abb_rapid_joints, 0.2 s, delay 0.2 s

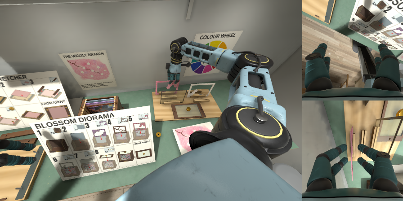R joints 82 75 -86 83 -91 86 40, 473 -483 939, 0 0 -100, -85 53 0, 23, tips 19 -20 131, 19 19 131, -19 20 131, -19 -19 131. L joints 103 64 -72 128 -66 109 -21, 338 216 1125, 0 0 -100, 0 -100 0, 112, tips 19 66 131, 19 -66 131, -19 -66 131, -19 66 131. Torso joints 707. Base. Head -36 51. Camera 115 -46 1401, 51 -38 -78, -59 -80 0
T_ROB_R: MoveAbsJ [82.2,75.2,-86.4,82.7,-91.4,85.7,39.8], vmax, fine, tool0;
T_ROB_R: g_MoveTo 22.6;
T_ROB_R: Set_thumb [18.6,-19.6,130.8];
T_ROB_R: Set_index [18.6,19.2,130.8];
T_ROB_R: Set_middle [-18.6,19.9,130.6];
T_ROB_R: Set_ring [-18.6,-19.4,131.0];
T_ROB_L: MoveAbsJ [102.9,64.2,-72.0,127.9,-66.4,109.2,-21.4], vmax, fine, tool0;
T_ROB_L: g_MoveTo 111.7;
T_ROB_L: Set_thumb [18.6,66.1,131.0];
T_ROB_L: Set_index [18.6,-66.1,131.0];
T_ROB_L: Set_middle [-18.6,-66.1,131.0];
T_ROB_L: Set_ring [-18.6,66.1,131.0];
Set_torso [706.6];
Set_base [0.0,0.0,0.0];
Set_head [-36.4,50.7];

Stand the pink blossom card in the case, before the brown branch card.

T_ROB_R: MoveAbsJ [82.2,74.9,-86.6,82.4,-91.7,85.9,39.9], vmax, fine, tool0;
T_ROB_R: g_MoveTo 14.0;
T_ROB_R: Set_thumb [18.6,-15.6,130.8];
T_ROB_R: Set_index [18.6,15.2,130.8];
T_ROB_R: Set_middle [-18.6,15.9,130.6];
T_ROB_R: Set_ring [-18.6,-14.4,131.0];
Set_base [0.0,-0.1,0.0];
